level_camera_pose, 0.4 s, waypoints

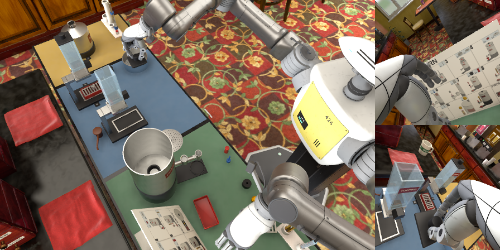R -194 712 752, 0 100 0, -96 0 29, 7, tips 16 36 134, 16 69 135, 7 49 68, -11 46 60. L 122 742 125, 0 100 0, 73 0 69, 72, tips 11 -7 134, 25 -95 135, 7 -95 135, -11 -43 71. Base. Camera 1076, 0 85 53, 100 0 0
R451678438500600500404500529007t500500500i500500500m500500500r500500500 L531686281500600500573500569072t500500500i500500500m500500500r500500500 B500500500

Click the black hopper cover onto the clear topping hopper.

R433665424500600500404500528000t501516494i502484496m500500501r500499500 L531685281499600500573501569073i501500500
